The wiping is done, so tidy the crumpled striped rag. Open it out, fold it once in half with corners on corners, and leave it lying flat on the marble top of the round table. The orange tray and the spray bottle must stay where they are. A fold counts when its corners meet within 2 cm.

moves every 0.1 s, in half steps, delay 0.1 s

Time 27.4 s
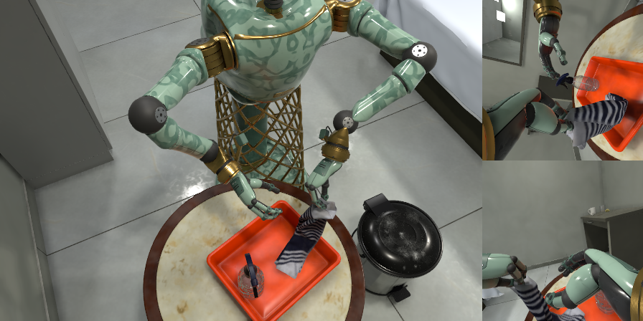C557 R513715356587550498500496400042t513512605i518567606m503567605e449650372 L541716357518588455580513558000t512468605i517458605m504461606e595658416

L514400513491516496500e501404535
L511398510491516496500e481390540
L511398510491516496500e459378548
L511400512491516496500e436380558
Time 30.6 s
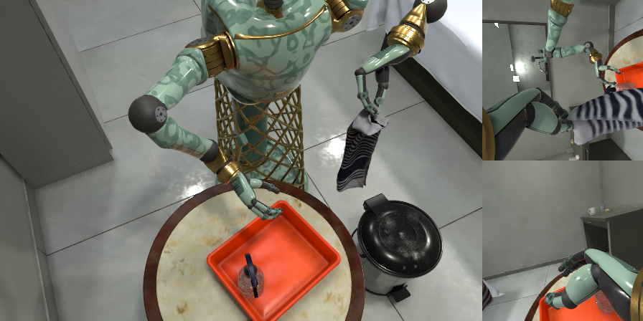C557 R513715356587550498500496400042t513512605i518567606m503567605e449650372 L556646367500570428599513512000t512467605i517458605m504461606e577608453

hold
hold
hold
hold
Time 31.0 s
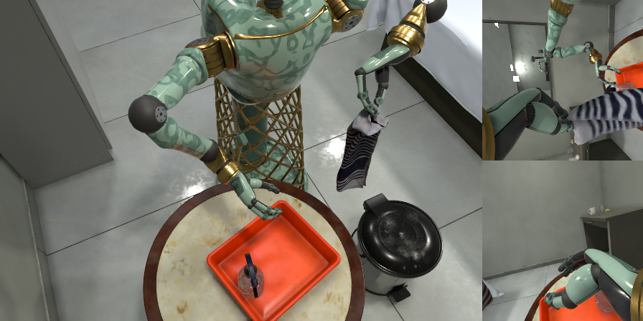C557 R513715356587550498500496400042t513512605i518567606m503567605e449650372 L556646367500570428599513512000t512467605i517458605m504461606e577608453

hold
hold
hold
hold
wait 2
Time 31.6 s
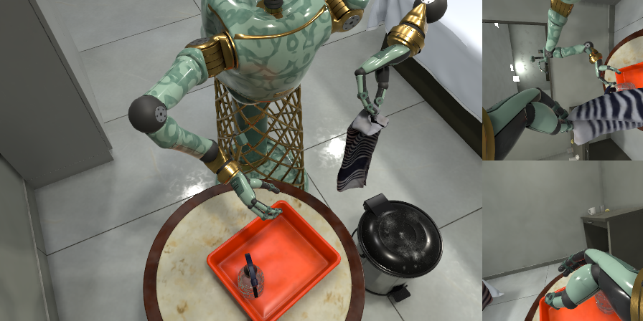C557 R513715356587550498500496400042t513512605i518567606m503567605e449650372 L556646367500570428599513512000t512467605i517458605m504461606e577608453

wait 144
R517480504500490500500t500498500i500502500m500502500
R534458504500478500500
R547444505500474498500t500498500
R553434505500474498500
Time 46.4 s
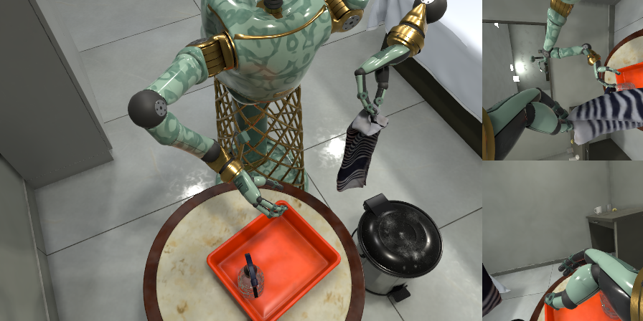C557 R517710356587550505508496400044t513511605i518568606m503568605e450645373 L556646367500570428599512512000t512467605i517458605m504461606e577608453

R555428506500474498500
R555428506501474498500
R557430506501474498500
R555432506500474498500
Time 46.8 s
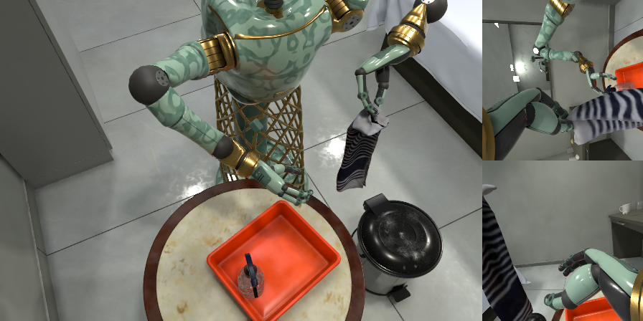C557 R529695358585548523528496404046t513511605i518569606m503569605e453634377 L556646367500570428599513512000t512467605i517458605m504461606e577608453

R550440508500472498500e496500501
R543448507501472498500e487524491
R532460502501476496500e488532486
R522470496499482496500e512506491
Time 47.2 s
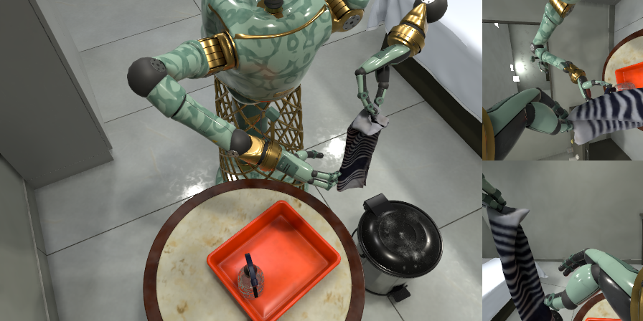C557 R540681360578548541548497412046t513511605i518569606m503569605e452633378 L556646367500570428599513512000t512467605i517458605m504461606e577608453

R515482500500486500500e528482497
Re520486499
R501498506
hold
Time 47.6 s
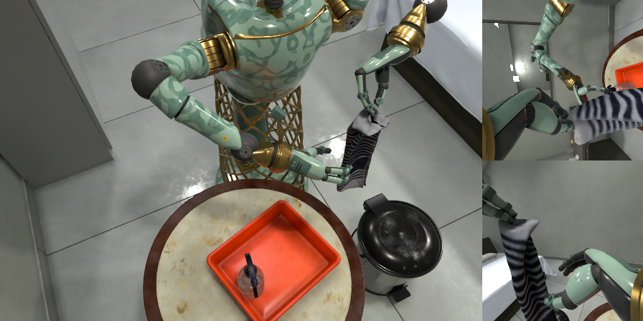C557 R543677359574547548557496418046t513511605i518569606m503569605e455632377 L556646367500570428599513512000t512467605i517458605m504461606e577608453

hold
hold
hold
hold
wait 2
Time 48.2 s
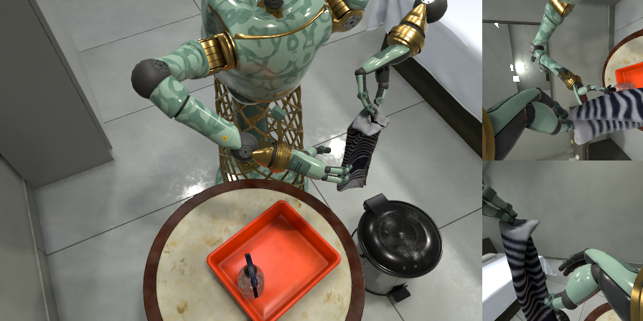C557 R543677359574547548557496418046t513511605i518569606m503569605e455632377 L556646367500570428599513512000t512467605i517458605m504461606e577608453

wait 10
R518510512t500504500i500495500m500495500
R532518521500500498500t500505500i500497500m500498500
R535522524t500503500m500497500e512540474
R534522526500500500500t500505499i500496499m500498499e531512484
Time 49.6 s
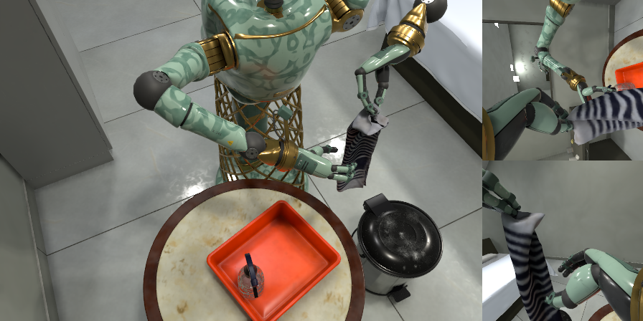C557 R548679362574546549557496418039t513514605i518566606m504566605e455637375 L556646367500570428599513512000t512467605i517458605m504461606e577608453

R531518525t501512498i500492499m500495499e546488492
R526514520t499500500i500499500m500499500
R514508513t500497500
hold
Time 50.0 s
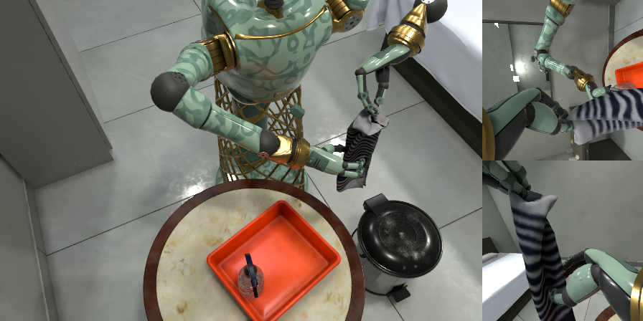C557 R554683366574547549557496418030t513519604i518561605m504563605e463636373 L556646367500570428599513512000t512467605i517458605m504461606e577608453

hold
Rt500503500i500495500m500496500
Rt500504501m500495500
R501500504i500495500m500495500
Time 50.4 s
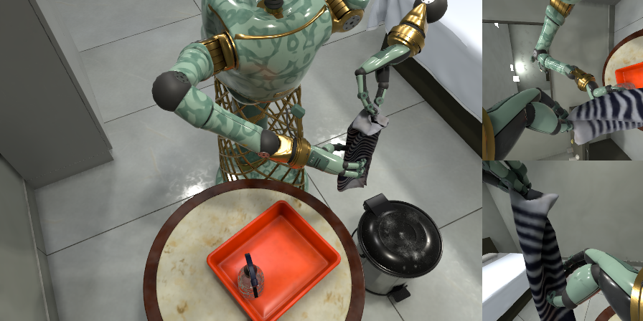C557 R554683366574547549557496418033t513516604i518562605m504562605e464635373 L556646367500570428599513512000t512467605i517458605m504461606e577608453

Rt500504500i500494500m500495500
Rt500505500i500495500m500495500
Rt500505500i500494500m500495500
Rt500504500i500494500m500495500
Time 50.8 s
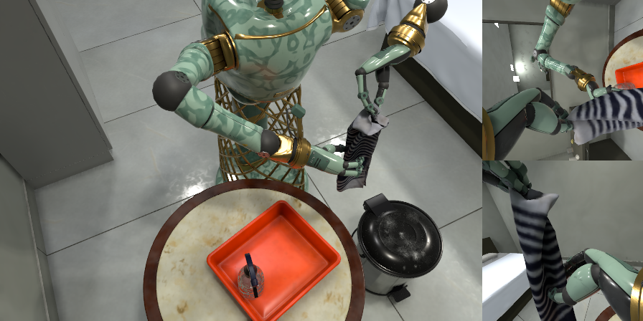C557 R554683366574547549557496418022t513521605i518555606m504556605e464635373 L556646367500570428599513512000t512467605i517458605m504461606e577608453

Rt500505500i500494500m500495500
Rt500505500i500494500m500495500
Rt500505500i500494500m500495500
Rt500505500i500494500m500495500
